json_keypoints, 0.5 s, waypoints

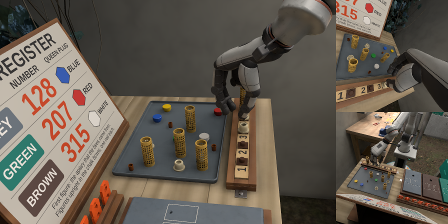R 551 -171 86, 3 -3 -100, 84 -55 4, 20, tips 21 46 176, 34 87 178, 9 87 177, -14 57 94, -30 56 85. Camera 479 542 498, 28 -82 -50, -96 -27 -9
{"arm": {"points": [547.6, -167.7, 205.8, 534.4, -159.8, 85.1, 568.3, -181.9, 86.7], "thumb": [21.4, 45.6, 176.4], "index": [33.7, 87.4, 178.1], "middle": [8.8, 87.4, 177.4], "ring": [-14.0, 57.0, 93.8], "little": [-30.0, 55.5, 85.0]}}

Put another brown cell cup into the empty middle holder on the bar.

{"arm": {"points": [658.9, -182.9, 230.6, 653.2, -177.9, 109.8, 675.8, -200.6, 112.0], "thumb": [21.0, 47.6, 176.8], "index": [34.1, 85.8, 178.1], "middle": [8.8, 86.2, 178.4], "ring": [-14.1, 57.5, 94.1], "little": [-30.4, 55.6, 85.0]}}
